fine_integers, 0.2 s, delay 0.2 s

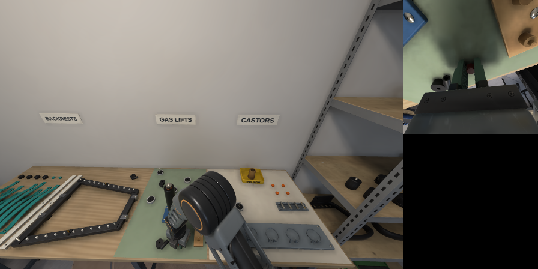R 333 279 12, 1 0 -100, -37 -93 0, 16. Base. Camera 31 169 766, 87 2 -49, 2 -100 0
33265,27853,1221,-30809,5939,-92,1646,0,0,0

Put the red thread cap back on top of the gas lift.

33394,27805,5270,-30809,5941,-92,12,1,1,2
